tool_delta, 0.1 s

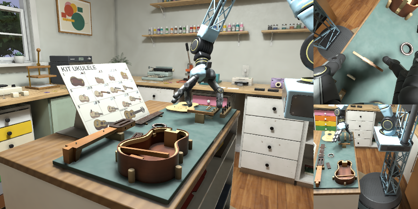R 204 201 932, -3 85 -52, -100 -5 -3, 104, tips 0 -69 176, 30 125 157, 0 58 178, -30 124 157. Base. Camera 307, 0 22 98, 100 -1 0

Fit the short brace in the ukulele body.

R503498500508492486483t500508500i500499500m500488500r500500500
